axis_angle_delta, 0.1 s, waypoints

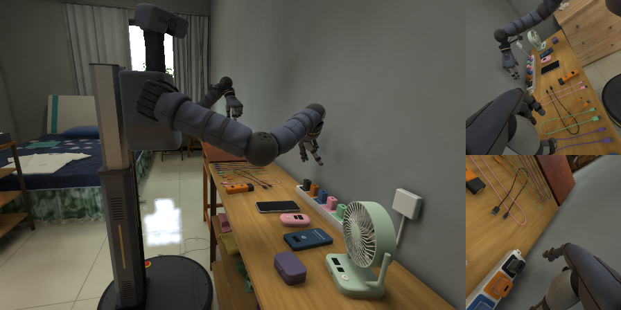R 654 -135 167, 39 -14 -91, 0 99 -15, 96, tips 15 -12 123, 23 104 125, 6 105 125, -10 40 66, -21 39 59. L 400 269 274, 0 0 -100, -29 96 0, 28, tips 15 -17 124, 15 -76 125, 7 -43 74, -10 -40 66, -21 -39 60. Base. Camera 139 -950 442, 21 94 -28, 98 -21 3

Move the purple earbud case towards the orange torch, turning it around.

right position: 0.0 0.0 0.0; thumb: 0.0 0.4 0.1; index: 0.0 -0.4 0.0; middle: 0.0 -0.5 0.0; ring: 0.0 0.0 0.0; little: 0.0 0.0 0.0
left position: 0.0 0.0 -0.1; rotation: -0.34 -0.71 0.62 0.4; gripper: 2.7; thumb: 0.0 0.0 0.0; index: 0.0 0.0 0.0; middle: 0.0 0.0 0.0; ring: 0.0 0.0 -0.1; little: 0.0 0.0 0.0
base: 0.0 0.0 0.0
